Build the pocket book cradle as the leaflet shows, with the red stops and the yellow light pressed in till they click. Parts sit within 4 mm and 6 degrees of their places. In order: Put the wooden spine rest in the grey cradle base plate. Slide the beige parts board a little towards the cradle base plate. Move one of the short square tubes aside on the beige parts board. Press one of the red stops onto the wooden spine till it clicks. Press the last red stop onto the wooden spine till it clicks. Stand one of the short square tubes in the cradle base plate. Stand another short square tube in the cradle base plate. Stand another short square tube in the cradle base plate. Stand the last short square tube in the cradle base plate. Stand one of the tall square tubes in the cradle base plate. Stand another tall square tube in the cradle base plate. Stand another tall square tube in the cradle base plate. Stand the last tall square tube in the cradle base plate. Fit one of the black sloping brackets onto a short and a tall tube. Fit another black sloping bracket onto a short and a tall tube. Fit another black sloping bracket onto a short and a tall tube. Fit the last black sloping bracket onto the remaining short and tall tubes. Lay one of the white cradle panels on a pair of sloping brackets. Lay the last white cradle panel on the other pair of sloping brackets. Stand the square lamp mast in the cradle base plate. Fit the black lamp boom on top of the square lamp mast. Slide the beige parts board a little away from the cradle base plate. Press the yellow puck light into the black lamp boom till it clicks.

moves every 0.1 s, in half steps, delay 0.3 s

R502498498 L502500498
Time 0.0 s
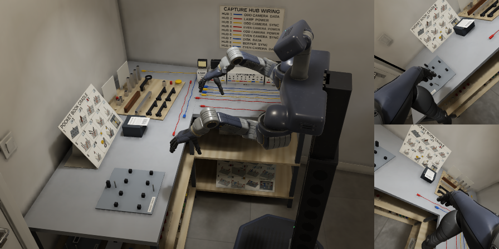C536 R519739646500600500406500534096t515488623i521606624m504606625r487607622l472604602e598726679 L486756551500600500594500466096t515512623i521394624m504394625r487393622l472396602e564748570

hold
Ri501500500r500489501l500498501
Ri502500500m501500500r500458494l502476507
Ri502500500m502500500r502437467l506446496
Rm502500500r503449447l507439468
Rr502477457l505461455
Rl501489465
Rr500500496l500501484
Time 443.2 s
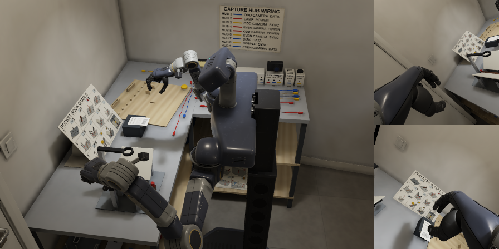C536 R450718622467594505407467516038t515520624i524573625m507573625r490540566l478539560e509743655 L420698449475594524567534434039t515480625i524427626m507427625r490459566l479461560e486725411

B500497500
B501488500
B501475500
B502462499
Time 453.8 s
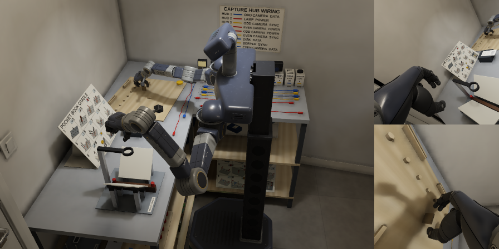C536 R409797772515588544406499534054t515512624i524582625m506582625r490540565l478540558e492745703 L427698510476594524566534433039t515480625i524427626m507427625r490459566l479461560e493725471

R608494540478522512500e578520524
R610494540478522512500
R607492538480522512500
R607492536480522512500
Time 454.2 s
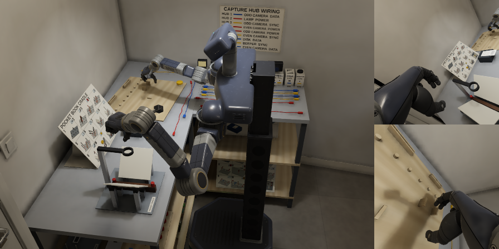C536 R425791775513594532411497546063t515508624i524586625m506586625r490540566l479539559e507750709 L428698510476594524566534433039t515480625i524427626m507427625r490459566l479461560e493725471

R607492538480522512500
R607494538480522512500
R605494537480522512500e552500504
R589504530483520509500
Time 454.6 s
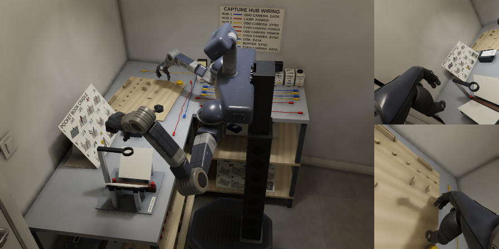C536 R448790782508598516421496561063t515508624i524586625m506586625r490540566l479539560e523754711 L428698510476594524566534433039t515480625i524427626m507427625r490459566l479461560e493725471

R563518522489514506500
R533520512494506503500
R513510504498502500500
hold
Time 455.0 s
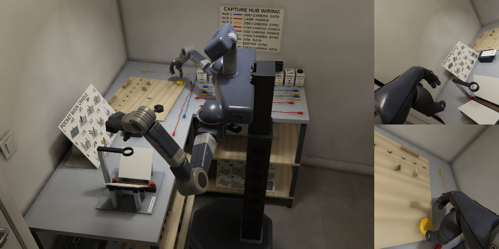C536 R469790789501600502431499573063t515508624i524586625m506586625r490540566l479539560e534755711 L428698510476594524566534433039t515480625i524427626m507427625r490459566l479461560e493725471

hold
R502502498
R501518496
R499536494498500500500
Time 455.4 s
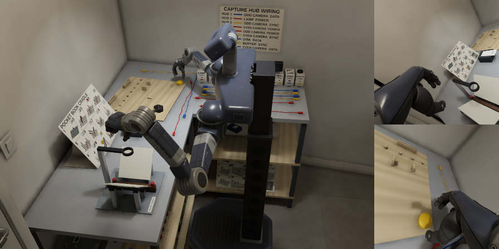C536 R471792790500600501433500574063t515508624i524586625m506586625r490540566l479539560e536756711 L427698510476594524566534433039t515480625i524427626m507427625r490459566l479461560e493725471

R499540496
R500532498
R502528498
R502522498
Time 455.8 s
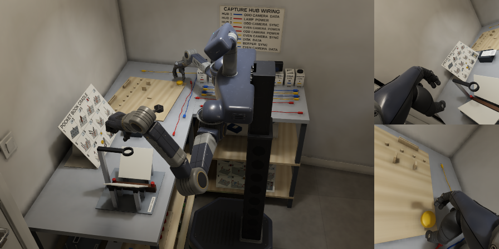C536 R471798789500600500433500574063t515508624i524586625m506586625r490540566l479539560e535758710 L428698510476594524566534433039t515480625i524427626m507427625r490459566l479461560e493725471

R502512500
R502504500
hold
Rt500506500i500496500m500496500
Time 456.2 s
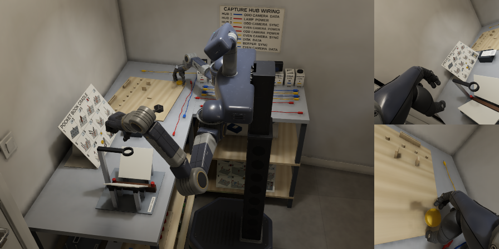C536 R471804789500600500433500574063t515508624i524586625m506586625r490540566l479539560e535760709 L428698510476594524566534433039t515480625i524427626m507427625r490459566l479461560e493725471

Rt500514500i500488500m500488500
Ri500488500
Rt500511500i500488500m500488500
Rt500501500i500499500m500499500
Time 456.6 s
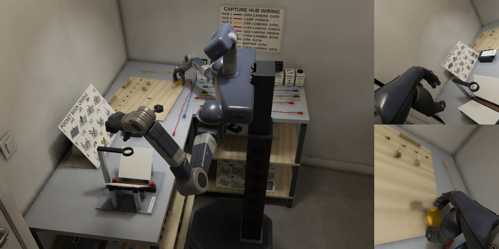C536 R471804789500600500433500574058t515511624i524584625m506584625r490540566l479539560e535760709 L428698510476594524566534433039t515480625i524427626m507427625r490459566l479461560e493725471

Rt501508499i499497499m500497499r500500498l500501498
Rt502517496i499494498m500494497r500500497l501500497
Rt502520495i499491498m500492497l501500497
R500496498t501521495i499488498m500489497r500500497l501501497
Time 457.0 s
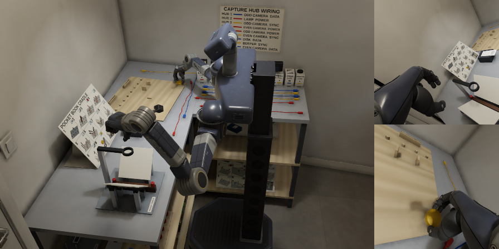C536 R471804789500600500433500574041t515519624i524574626m506574626r490540566l479539560e535760709 L428698510476594524566534433039t515480625i524427626m507427625r490459566l479461560e493725471

R500486498r500500497l501500497
R502474500l500500498
R504464501r500500497l500500498
R502462500
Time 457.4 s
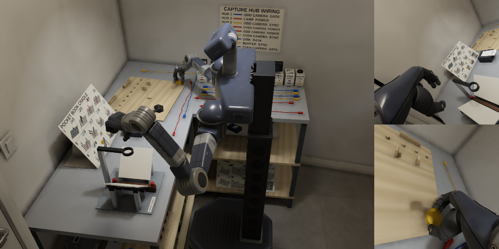C536 R471804789500600500433500574038t515521624i524574625m506574625r490540563l479539556e535760708 L428698510476594524566534433039t515480625i524427626m507427625r490459566l479461560e493725471

R500474500r500501497l500501498
R502490498
R502498498
Rr499501499l500501499
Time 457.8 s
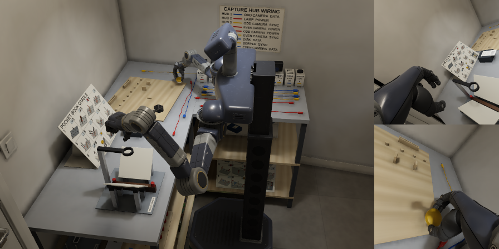C536 R471797789500600500433500574038t515521624i524574625m506574625r490540559l479540553e535759710 L428698510476594524566534433039t515480625i524427626m507427625r490459566l479461560e493725471

R501498494
R495490466500496500500e518512490
R489482433500492500500t502520495r500501499l500501499e529524482
R485474411500488502500
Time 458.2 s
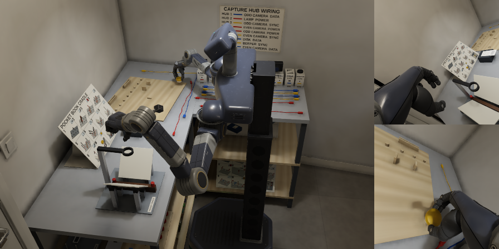C536 R471796789500600500433500574038t515521624i524574625m506574625r490541557l478541552e535758710 L427698510476594524566534433039t515480625i524427626m507427625r490459566l479461560e493725471

R483472399500486502500
R482472396500486500500
R482474398498486500500
R482474398498484500500e510520480
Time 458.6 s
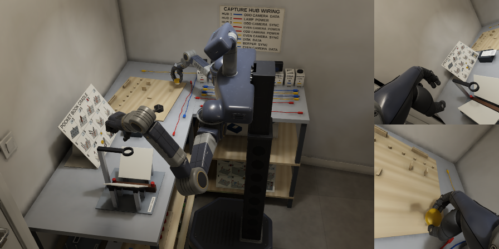C536 R468792774499600501428499569038t515521624i524574625m506573625r490542556l478542551e540763706 L428698510476594524566534433039t515480625i524427626m507427625r490459566l479461560e493725471

R482472396498484500500e509516484
R484472395500486500500e503516485
R484474397500486500500e497514486
R482472398498484500500
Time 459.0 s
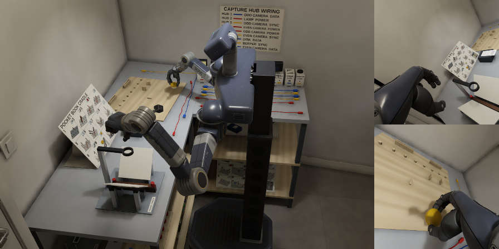C536 R463787752499600501421499561038t515521624i524574625m506573625r490542556l478542551e543770700 L427698510476594524566534433039t515480625i524427626m507427625r490459566l479461560e493725471

R480474396498484498500
R480474396498486498500
R482474398498486500500e482502501
R482472398500486500500e478498504
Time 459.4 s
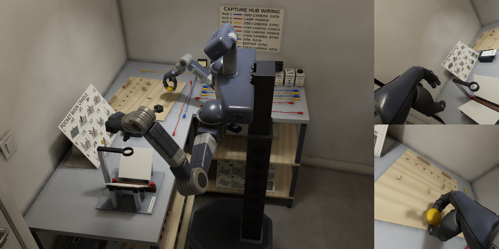C536 R459782732498600501415498553038t515521624i524574625m506573625r490542556l478542551e543774696 L428698510476594524566534433039t515480625i524427626m507427625r490459566l479461560e493725471

R482472398500484500500e471494508
R482472398498484500500e463492511
R483472399498486500500e456490513
R482474398500486500500e445486513
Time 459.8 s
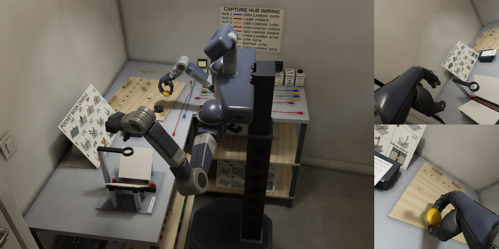C536 R454775707499600501410498543038t515521624i524574625m506573625r490542556l478542551e539774696 L428698510476594524566534433039t515480625i524427626m507427625r490459566l479461560e493725471

R482474398500486500500e437480512
R483472399500486500500e429480510
R483472399498486502500e422474505
R483474399498486502500e419464503
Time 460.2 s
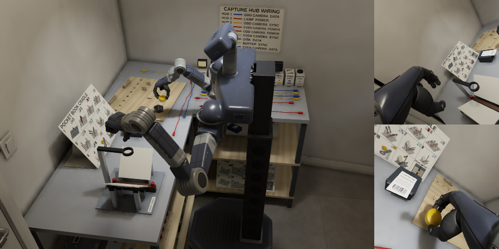C536 R449769684498600501405498532038t515521624i524574625m506573625r490542556l478542551e529772699 L427698510476594524566534433039t515480625i524427626m507427625r490459566l479461560e493725471

R482472398500484500500e415444512
R482472398500484500500e414420517
R483474399498486500500e415406514
R483474399498486500500e415400502
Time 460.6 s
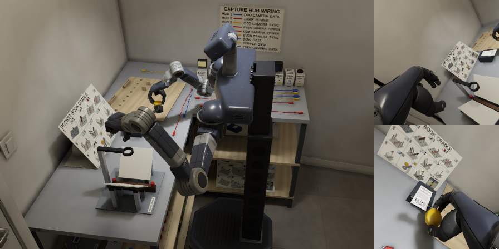C536 R445764665497600501403497524038t515521624i524574625m506573625r490542556l478542551e513766701 L427698510476594524566534433039t515480625i524427626m507427625r490459566l479461560e493725471

R483472399498486500500e416402486
R483472399500486502500e417424463
R483472399500486502500e419452438
R485472399498486500500e427468429
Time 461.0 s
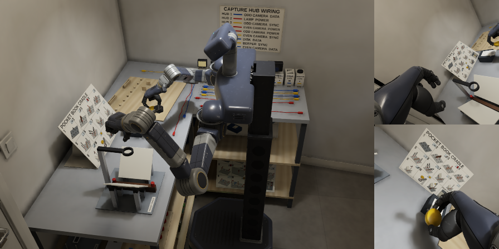C536 R440758640497600501401497511038t515521624i524574625m506573625r490542556l478542551e493746703 L427698510476594524566534433039t515480625i524427626m507427625r490459566l479461560e493725471

R485472399498486500500e437470425
R483472401498486502500e444470421
R483474401500484502500e452470420
R483472399500484500500e459470414
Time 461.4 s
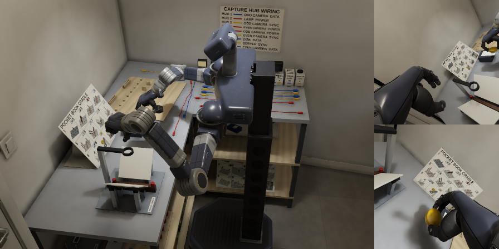C536 R435752618497600501400497501038t515521624i524574625m506573625r490542556l478542551e475733691 L427698510476594524566534434039t515480625i524427626m507427625r490459566l479461560e493725471

R483472399498486500500e467470415
R485474401498486502500e473472416
R485472401498486502500e479472414
R483472401498486502500e484472418
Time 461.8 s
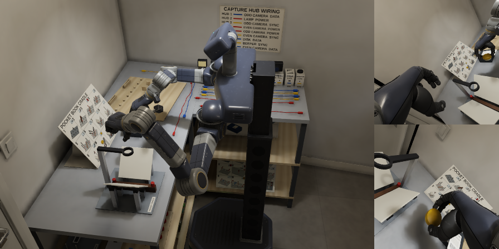C536 R431746595497600501401497490038t515521624i524574625m506573625r490542556l478542551e464726673 L427698510476594524566534433039t515480625i524427626m507427625r490459566l479461560e493724471

R483472401498486502500
R483472401500486502500
R483470401498486502500t503520495r500501500
R484474405498486502500
